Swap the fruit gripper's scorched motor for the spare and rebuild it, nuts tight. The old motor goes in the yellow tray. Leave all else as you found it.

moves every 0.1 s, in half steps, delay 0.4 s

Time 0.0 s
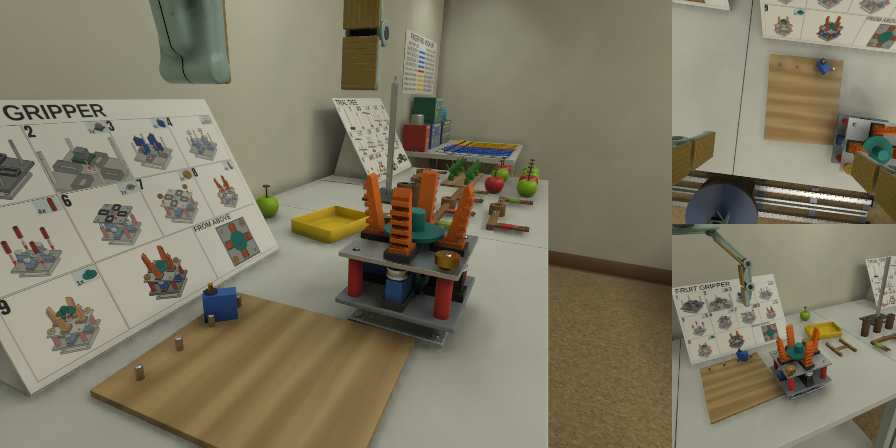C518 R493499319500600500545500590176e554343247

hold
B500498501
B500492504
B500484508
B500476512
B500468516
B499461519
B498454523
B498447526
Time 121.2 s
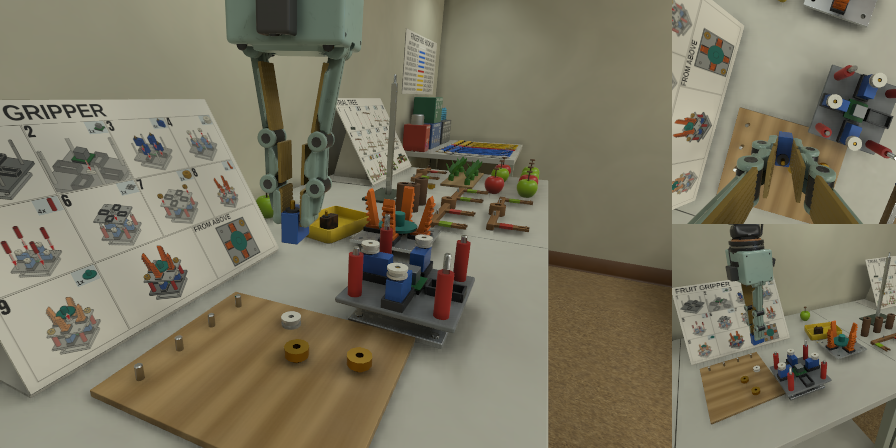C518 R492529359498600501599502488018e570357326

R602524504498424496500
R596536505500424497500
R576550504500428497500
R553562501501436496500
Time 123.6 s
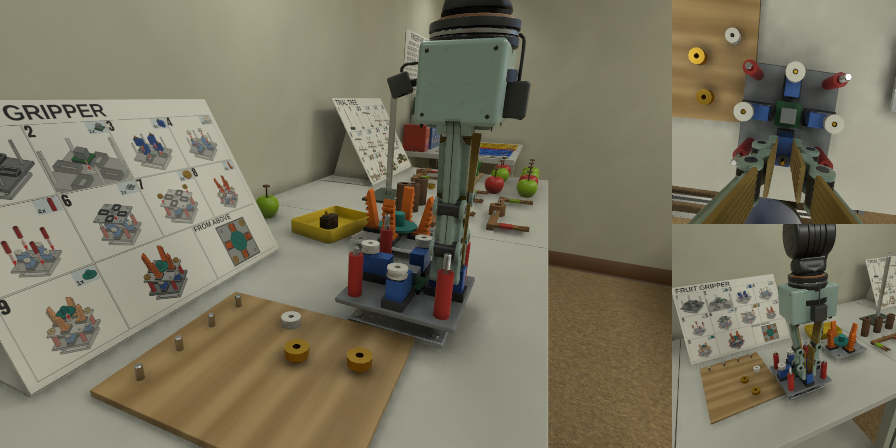C518 R533548361500600500545500590018e576356337

hold
R500502500500500500515
hold
hold
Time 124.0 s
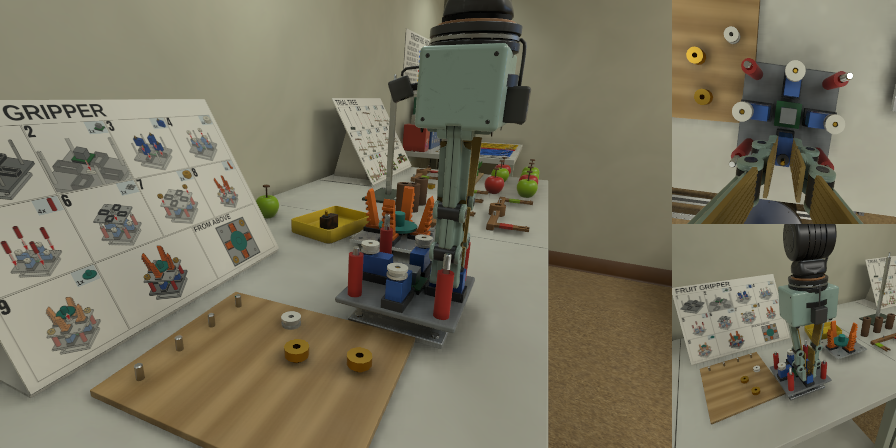C518 R533548361500600500545500590018e576356337

hold
hold
hold
R500498500
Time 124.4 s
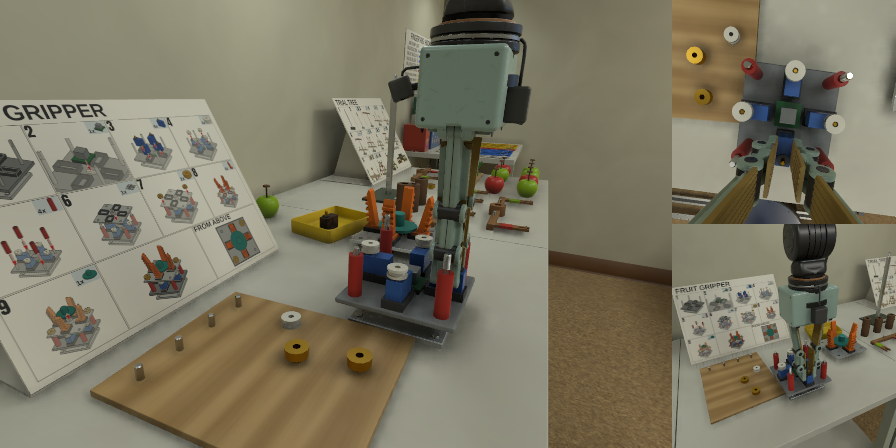C518 R533548361500600500545500590019e576356337

R500488500
R500474500
R500448500
R498428499
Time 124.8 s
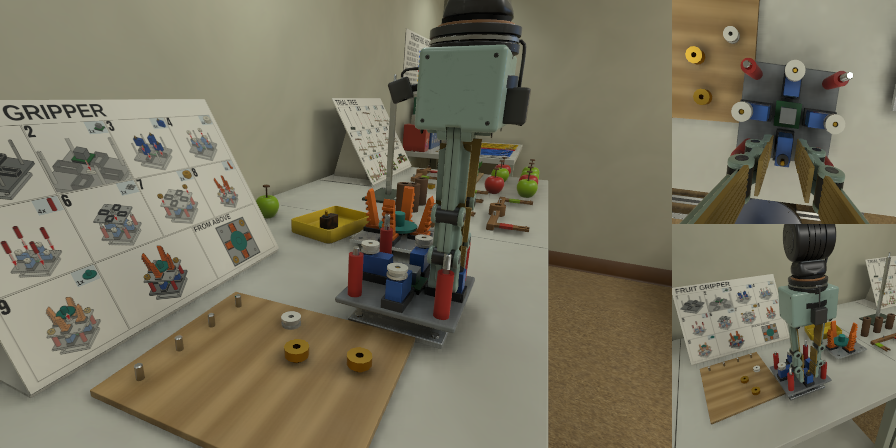C518 R533549362500600500545500589034e576357337

R488426498500496500500
R474440497498490499500
R444462493498476499500
R413478490498462499500
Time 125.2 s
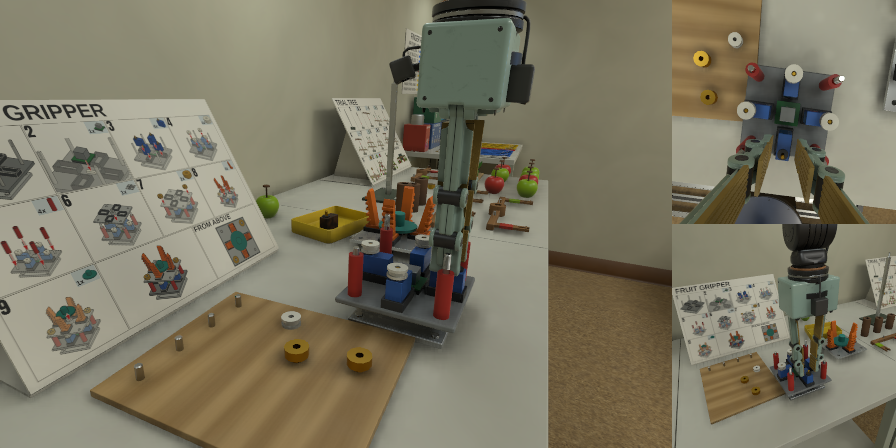C518 R533539361500600500545500589034e581350334

R393498486501454498500
R388514487500452500500
R388528487499452502500
R392540488499452502500
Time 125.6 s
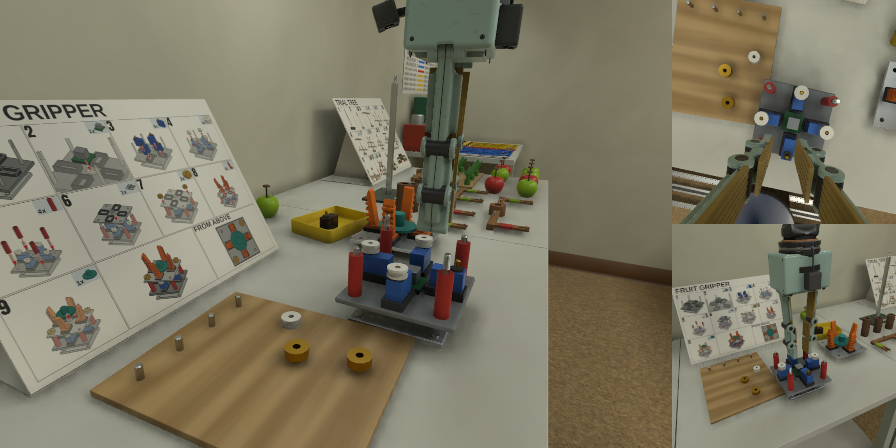C518 R523529360500600500530500595034e581347329

R402560488500452503500
R412574488501450506500
R434586493501450506500
R455588495501452506500
